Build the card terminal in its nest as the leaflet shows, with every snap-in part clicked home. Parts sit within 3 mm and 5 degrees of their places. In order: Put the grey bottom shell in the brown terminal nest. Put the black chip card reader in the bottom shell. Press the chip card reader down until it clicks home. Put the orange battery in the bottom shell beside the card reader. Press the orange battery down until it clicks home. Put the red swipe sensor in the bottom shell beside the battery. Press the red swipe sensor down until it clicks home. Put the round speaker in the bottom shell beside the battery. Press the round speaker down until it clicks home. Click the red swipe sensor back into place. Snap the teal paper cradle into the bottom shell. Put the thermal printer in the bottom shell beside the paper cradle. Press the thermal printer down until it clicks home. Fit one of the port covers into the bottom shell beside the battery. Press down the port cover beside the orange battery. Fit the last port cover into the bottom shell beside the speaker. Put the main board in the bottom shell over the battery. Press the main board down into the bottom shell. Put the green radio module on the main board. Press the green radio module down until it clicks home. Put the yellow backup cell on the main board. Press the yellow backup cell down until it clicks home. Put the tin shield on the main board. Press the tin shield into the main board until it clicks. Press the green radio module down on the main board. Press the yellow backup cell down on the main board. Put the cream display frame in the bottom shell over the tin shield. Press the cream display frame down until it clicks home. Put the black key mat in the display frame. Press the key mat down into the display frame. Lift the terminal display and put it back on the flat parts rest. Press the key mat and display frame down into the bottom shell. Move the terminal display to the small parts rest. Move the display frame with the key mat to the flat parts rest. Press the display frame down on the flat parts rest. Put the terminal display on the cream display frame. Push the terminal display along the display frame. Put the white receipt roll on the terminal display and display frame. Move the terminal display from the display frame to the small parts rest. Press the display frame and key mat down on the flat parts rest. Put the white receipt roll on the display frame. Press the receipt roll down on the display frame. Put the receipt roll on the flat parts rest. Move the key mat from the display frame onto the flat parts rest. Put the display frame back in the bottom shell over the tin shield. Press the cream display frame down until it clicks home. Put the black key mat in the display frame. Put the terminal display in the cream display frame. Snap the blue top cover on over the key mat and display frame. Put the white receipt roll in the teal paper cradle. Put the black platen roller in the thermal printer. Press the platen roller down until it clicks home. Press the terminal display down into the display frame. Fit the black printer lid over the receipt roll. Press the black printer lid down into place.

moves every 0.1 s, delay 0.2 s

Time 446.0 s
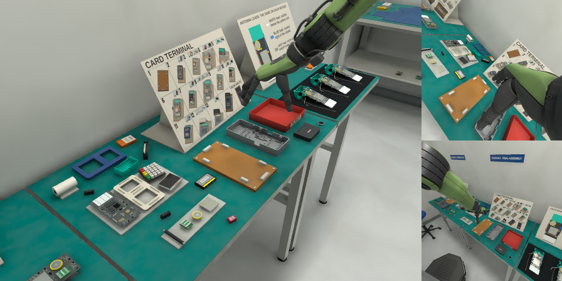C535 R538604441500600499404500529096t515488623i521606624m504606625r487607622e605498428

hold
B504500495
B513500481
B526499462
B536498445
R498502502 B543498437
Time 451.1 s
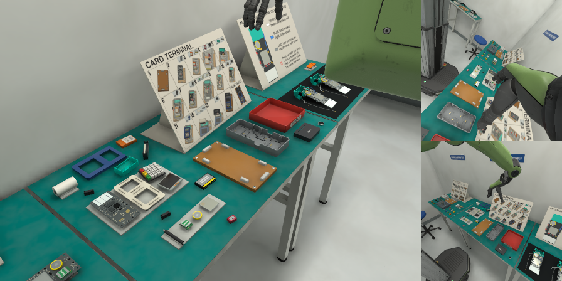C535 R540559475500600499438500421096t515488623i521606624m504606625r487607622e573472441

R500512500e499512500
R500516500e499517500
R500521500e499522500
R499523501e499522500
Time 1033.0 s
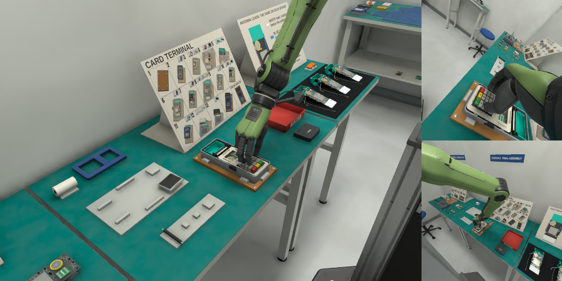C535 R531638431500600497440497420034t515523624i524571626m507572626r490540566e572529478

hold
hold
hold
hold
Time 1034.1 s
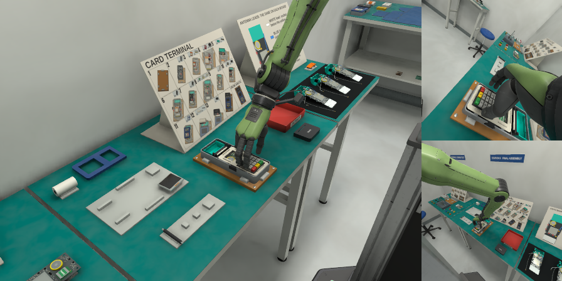C535 R531639432499600497440497420059t515509624i524584626m507584626r490540566e573530478

hold
hold
hold
R500501500
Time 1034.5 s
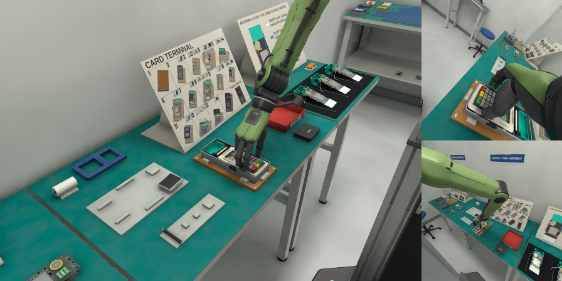C535 R531641431499600497440497420059t515509624i524584626m507584626r490540566e573531478

R500502500
R500503500
R500503500
R500502500
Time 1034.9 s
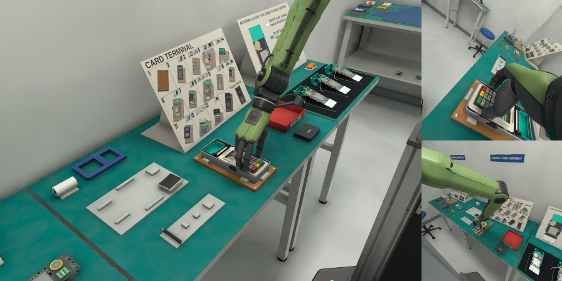C535 R531641431499600497440497420059t515509624i524584626m507584626r490540566e573532478

hold
hold
hold
Rt500506500i500495500m500494500
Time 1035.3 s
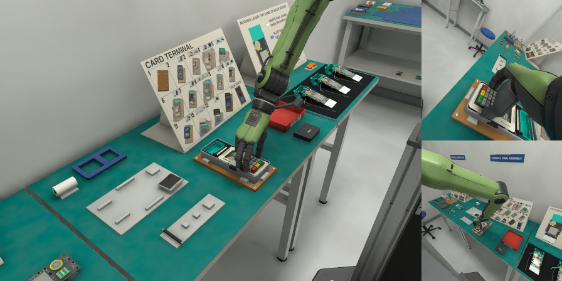C535 R531642431499600497440497420059t515509624i524584626m507584626r490540566e573533478

Ri500491500
Rt500505500i500496500m500494500
Rt500504500i500496500m500496500
Rt500501499m500498499
Rt500506499i500496499m500497499r500500499
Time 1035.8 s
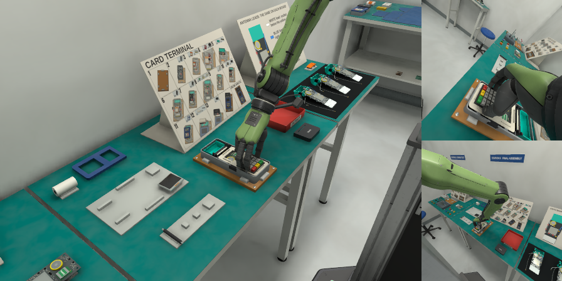C535 R531642431499600497440497420049t515514625i524578626m507578626r490540566e573533478

Rt501510499i500494499m500495499r500500497
Rt501511499m500495499
Rt501507499i500497499m500498499r500500497
Rr500500497
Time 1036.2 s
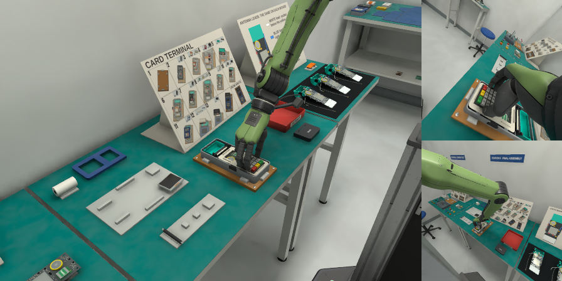C535 R531642431499600497440497420046t515515624i524576625m507576625r490540565e572533478

Rt500506500
Rt500507500i499496500m500496500r500501498
hold
hold
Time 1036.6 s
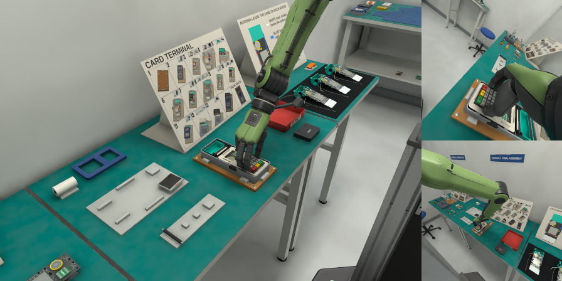C535 R531642431499600497440497420046t515515624i524576625m507576625r490541560e572533478

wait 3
R500501501
R501501501
R501500502
hold
R501501502
hold
hold
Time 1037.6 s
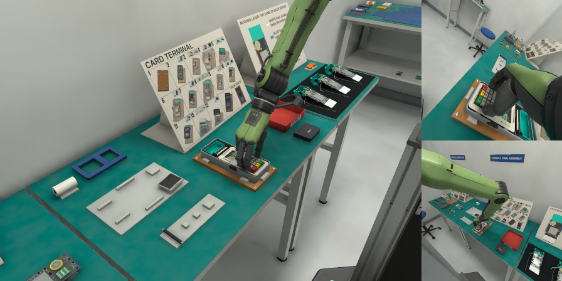C535 R531642432500600497440497420045t515515624i523576625m507576626r490541560e572532478

hold
hold
hold
hold
Rt501508499m499497499
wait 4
R501500501
R501500502
R501501502500500500500
R502501502
hold
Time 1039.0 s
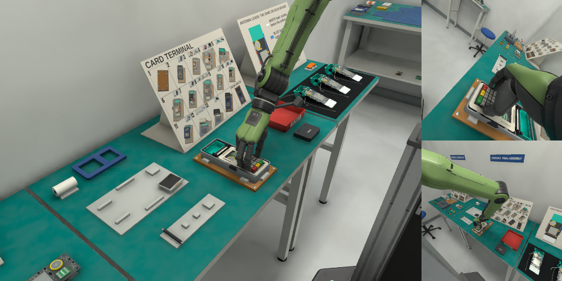C535 R532642432500600497440497420045t515516624i523576625m506576625r490541560e572532478

R502501503
Rt501505499i500494499m500495499
R502500503
R502500503501500500500
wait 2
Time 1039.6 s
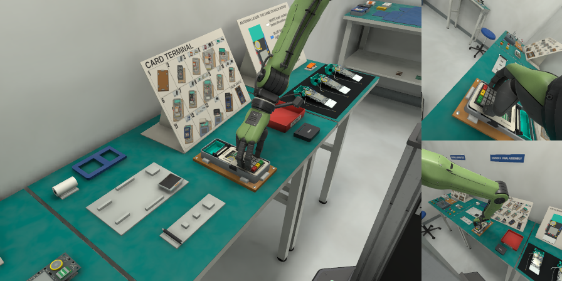C535 R532642432500600497440497420045t515517624i524577625m506577625r490541560e572532478

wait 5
R500500500500500500500
hold
R501500501
hold
R500500500500500500500
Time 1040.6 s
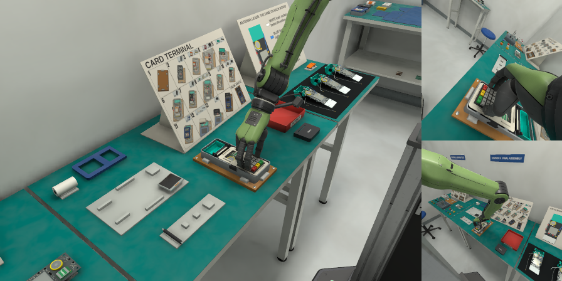C535 R531642432500600497440497420045t515516624i524576625m506576625r490541560e572532478

hold
hold
hold
Rt500506500i500496500m500497500
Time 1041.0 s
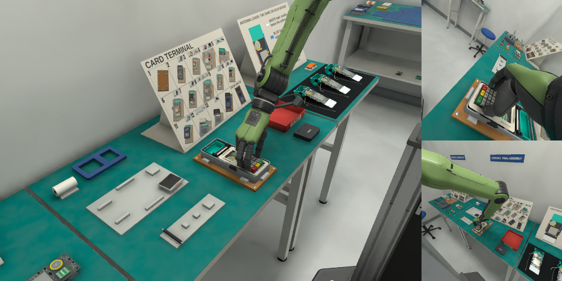C535 R531642432500600497440497420045t515516624i524576625m506576625r490541560e572532478

Rt500503500i500498500m500498500
Rt500500499i500501500m500501500
Rt500499500i500502500m500502500
Rt500497500i500503500m500503500
Rt500496500i500504500m500504500
Ri500505500m500505500r500500502
Rr500499504
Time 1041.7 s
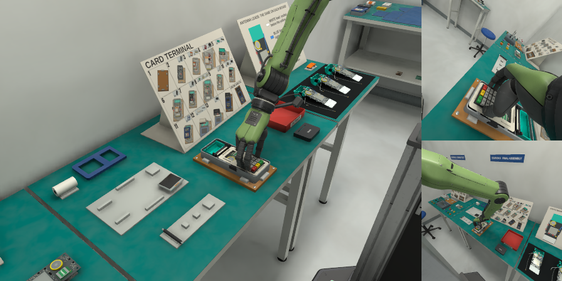C535 R531642432500600497440497420050t515513624i524579625m506579625r490541560e572532478

Rt500499501r500499504
Rt500499501r500499503
Rr500500502
hold
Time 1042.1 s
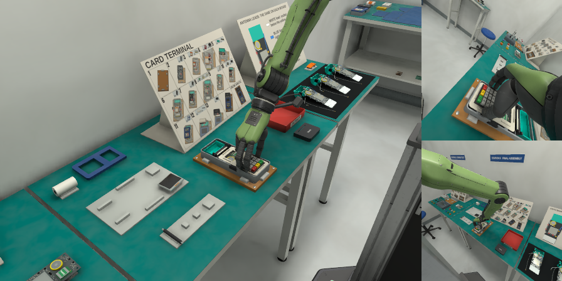C535 R532642432500600497440497420057t515511624i524583625m506583625r490540564e572532478

Rr500500501
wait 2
R502500503t500497500i500504500m500504500
R504501506501500499500t500496500
R505501506t500494500i500506500m500506500
R504500504500500499500t500496500i500503500m500503500
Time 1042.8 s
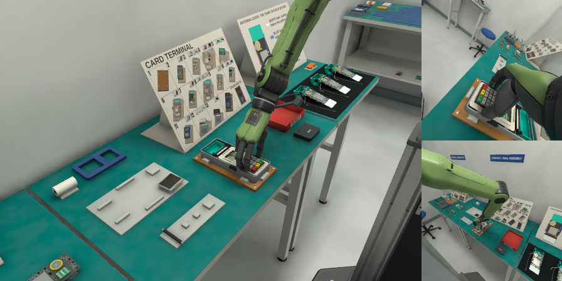C535 R532642433500600497440497420061t515509625i524585625m506585625r490540566e572532478

R504500503t500494500i500506500m500506500
R503500503
hold
R501499501500500500500
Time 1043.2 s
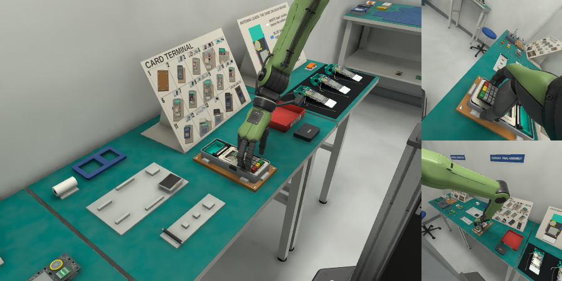C535 R533642434501600497440498420075t515502625i524592625m506592625r490540566e573531478

hold
hold
hold
hold
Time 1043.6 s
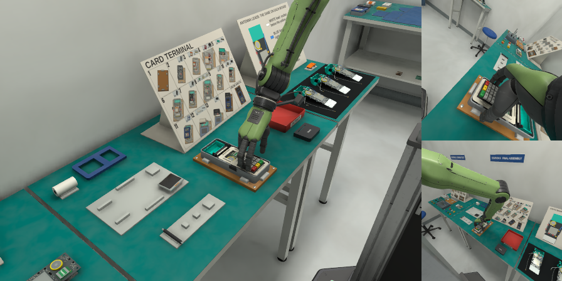C535 R534642435502600497441499420078t515500625i524594625m506594625r490540566e573531479

hold
hold
R500501500
hold
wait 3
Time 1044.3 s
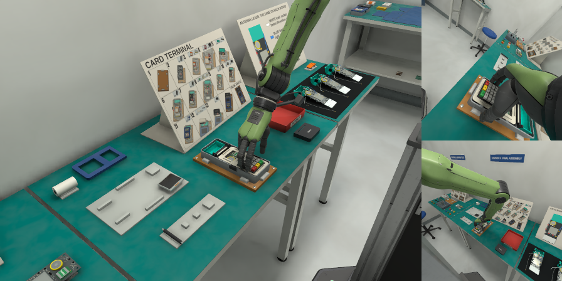C535 R534642435501600497440499420078t515500625i524594625m506594625r490540566e573531478

R501500500
R501500501
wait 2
R501499500i500499500m500499500
hold
Ri499498500
R500500500500500500500
R501500501
hold
Ri500498501m500498500
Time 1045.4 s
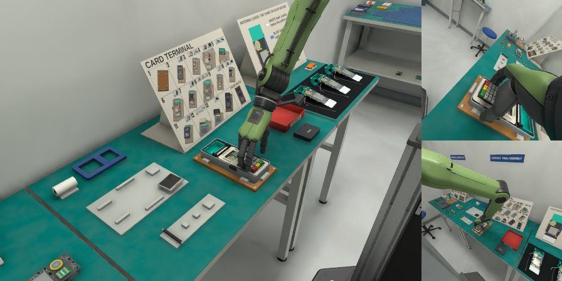C535 R534642435502600497441499420079t515500625i523594625m506594625r490540566e573531479

R501500501i500497501
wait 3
R502500502i500496500m500497500
hold
hold
R502500502501500500500
Ri501495501
Rm500496500
hold
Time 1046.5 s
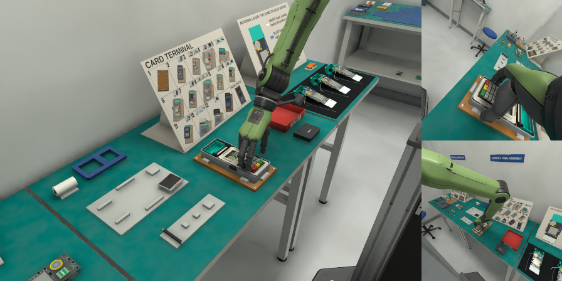C535 R534642435502600497441499420079t515500625i523595625m506594625r490540566e573531479

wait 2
Ri500494500m500495499
R502500502
R503500503
Ri499494501
Rm500495500
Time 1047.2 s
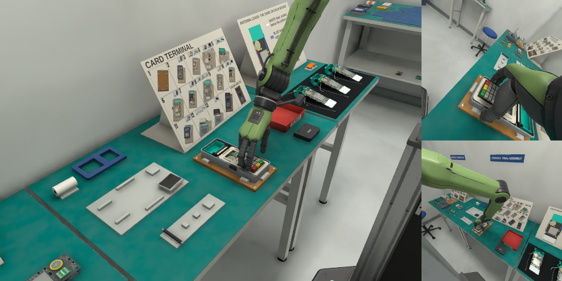C535 R534642435502600498441499419078t515500625i524594625m506594625r490540566e573531479

hold
Ri500493501m500495501
hold
R502500503500500499500i500492501m500494501
R503500504
